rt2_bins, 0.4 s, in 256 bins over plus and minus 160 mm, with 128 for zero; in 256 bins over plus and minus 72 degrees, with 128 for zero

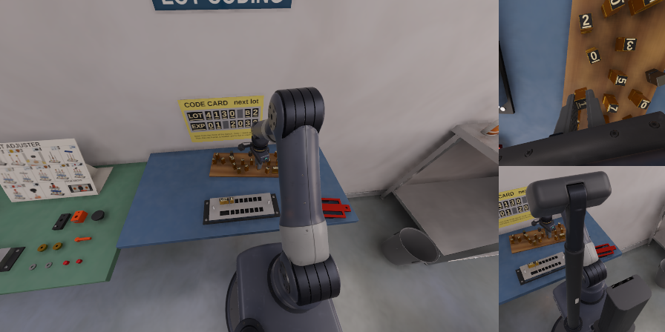R 553 41 62, 0 1 -100, 95 32 0, 15. Base. Head -6 50. Camera 18 145 713, 63 -7 -77, -11 -99 0

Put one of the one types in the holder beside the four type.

0 100 148 152 128 128 121 255 128 128 128 128 128
